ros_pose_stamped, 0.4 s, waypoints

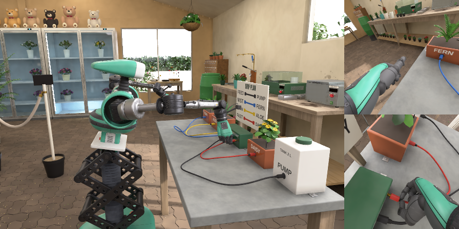R 657 -212 880, 26 40 -88, -9 -90 -43, 0, tips 14 37 107, 19 52 110, 7 46 62, -10 43 56, -22 42 51. L 437 456 969, 31 -21 -93, -56 -83 0, 0, tips 65 -96 80, 22 -56 84, 5 -57 88, -12 -53 84, -29 -50 73. Base. Camera 166 -1450 1324, 13 97 -21, 99 -14 -2
right_pose: {position: {x: 0.6568, y: -0.2119, z: 0.8803}, orientation: {x: -0.967, y: 0.072, z: -0.120, w: 0.214}}
right_gripper: {position: 0.0000}
right_thumb: {thumb_x: 0.0139, thumb_y: 0.0366, thumb_z: 0.1073}
right_index: {index_x: 0.0189, index_y: 0.0525, index_z: 0.1097}
right_middle: {middle_x: 0.0068, middle_y: 0.0455, middle_z: 0.0624}
right_ring: {ring_x: -0.0100, ring_y: 0.0433, ring_z: 0.0559}
right_little: {little_x: -0.0219, little_y: 0.0415, little_z: 0.0508}
left_pose: {position: {x: 0.4367, y: 0.4556, z: 0.9686}, orientation: {x: 0.938, y: -0.290, z: 0.181, w: 0.057}}
left_gripper: {position: 0.0000}
left_thumb: {thumb_x: 0.0645, thumb_y: -0.0961, thumb_z: 0.0798}
left_index: {index_x: 0.0224, index_y: -0.0562, index_z: 0.0840}
left_middle: {middle_x: 0.0050, middle_y: -0.0571, middle_z: 0.0885}
left_ring: {ring_x: -0.0120, ring_y: -0.0532, ring_z: 0.0836}
left_little: {little_x: -0.0293, little_y: -0.0497, little_z: 0.0725}
base: {forward: 0.0000, left: 0.0000, turn_left: 0.000}

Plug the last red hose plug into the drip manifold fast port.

right_pose: {position: {x: 0.6650, y: -0.2120, z: 0.8839}, orientation: {x: -0.966, y: 0.078, z: -0.118, w: 0.215}}
right_thumb: {thumb_x: 0.0206, thumb_y: 0.0604, thumb_z: 0.0907}
right_index: {index_x: 0.0244, index_y: 0.0301, index_z: 0.0903}
right_middle: {middle_x: 0.0069, middle_y: 0.0455, middle_z: 0.0625}
right_ring: {ring_x: -0.0104, ring_y: 0.0438, ring_z: 0.0561}
right_little: {little_x: -0.0221, little_y: 0.0414, little_z: 0.0501}
left_pose: {position: {x: 0.4369, y: 0.4555, z: 0.9685}, orientation: {x: 0.938, y: -0.291, z: 0.182, w: 0.058}}
left_thumb: {thumb_x: 0.0646, thumb_y: -0.0961, thumb_z: 0.0798}
left_index: {index_x: 0.0223, index_y: -0.0567, index_z: 0.0841}
left_middle: {middle_x: 0.0050, middle_y: -0.0567, middle_z: 0.0881}
left_ring: {ring_x: -0.0119, ring_y: -0.0532, ring_z: 0.0836}
left_little: {little_x: -0.0295, little_y: -0.0489, little_z: 0.0723}
base: {forward: 0.0001, left: 0.0000, turn_left: 0.000}
